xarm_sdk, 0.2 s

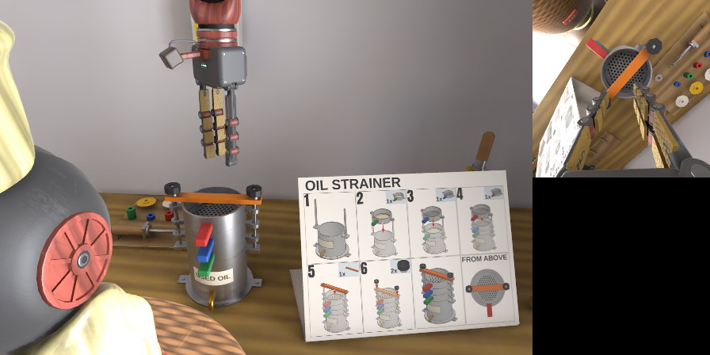R 447 14 1078, 0 0 -100, 61 79 0, 42. Camera -84 -196 1301, 87 21 -44, 24 -97 0
arm.set_servo_cartesian([447.2, 14.2, 1078.4, 179.9, -0.3, 142.5])
arm.set_gripper_position(268)

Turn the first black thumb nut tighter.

arm.set_servo_cartesian([453.6, -21.7, 1064.4, 180.4, -0.2, 170.2])
